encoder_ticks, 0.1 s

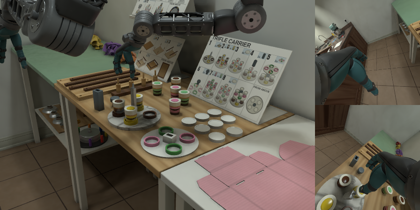R joints -8 17 -23 103 -15 -64 49, 450 -202 177, -1 0 -100, 95 -30 -1, 69, tips 15 5 125, 24 89 126, 7 89 125, -10 40 66. L joints 28 15 -32 82 9 -66 31, 632 149 282, 0 0 -100, -100 0 0, 96, tips 15 12 123, 21 -106 124, 4 -106 125, -13 -107 122. Torso joints 768. Base. Camera -246 750 551, 46 -79 -40, -87 -50 -1
1961,2237,1789,3222,1878,1325,2611,69,15,5,125,24,89,126,7,89,125,-10,40,66,2366,2221,1683,2976,2146,1298,2400,96,15,12,123,21,-106,124,4,-106,125,-13,-107,122,768,0,0,2048

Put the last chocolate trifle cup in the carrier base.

1926,2273,1855,3252,1907,1316,2630,69,15,5,124,24,89,125,7,89,125,-10,40,65,2366,2221,1683,2976,2145,1298,2400,96,15,12,123,21,-106,124,4,-106,125,-13,-107,122,768,0,0,2048
